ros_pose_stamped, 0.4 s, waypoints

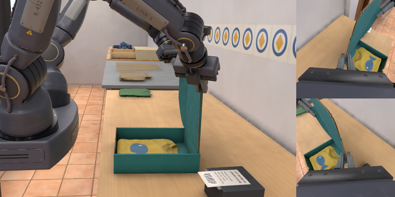R 547 -148 285, 40 58 -71, 82 -57 0, 8. L 562 141 283, 34 -62 -71, -88 -48 0, 7. Base. Camera 274 -937 458, 14 96 -25, 99 -14 3
right_pose: {position: {x: 0.5468, y: -0.1475, z: 0.2848}, orientation: {x: -0.817, y: -0.431, z: -0.338, w: 0.178}}
right_gripper: {position: 0.0081}
left_pose: {position: {x: 0.5621, y: 0.1414, z: 0.2834}, orientation: {x: 0.795, y: -0.470, z: 0.330, w: 0.195}}
left_gripper: {position: 0.0074}
base: {forward: 0.0000, left: 0.0000, turn_left: 0.000}

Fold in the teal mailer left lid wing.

right_pose: {position: {x: 0.5439, y: -0.1442, z: 0.2841}, orientation: {x: -0.838, y: -0.390, z: -0.346, w: 0.162}}
right_gripper: {position: 0.0085}
left_pose: {position: {x: 0.5585, y: 0.1387, z: 0.2826}, orientation: {x: 0.816, y: -0.434, z: 0.337, w: 0.181}}
left_gripper: {position: 0.0083}
base: {forward: 0.0000, left: -0.0001, turn_left: 0.000}
